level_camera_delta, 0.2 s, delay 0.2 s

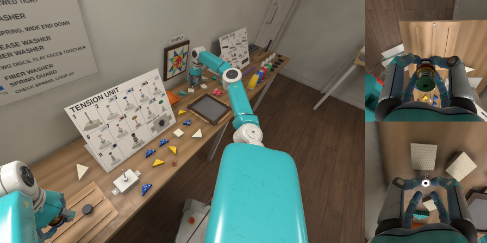R 144 645 975, 1 100 0, 26 -1 -97, 30, tips 0 -22 123, 21 0 123, 0 22 123, -21 0 123. L -280 528 107, 0 100 -2, -100 0 -5, 33, tips 0 23 123, 23 0 123, 0 -24 123, -23 0 123. Camera 676, 8 73 68, 99 -10 0

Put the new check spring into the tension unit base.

R500518501500501500501t500499500i500500500m500501500r500500500 L500500500500500500484t500494497i492499497m502509497r508499497
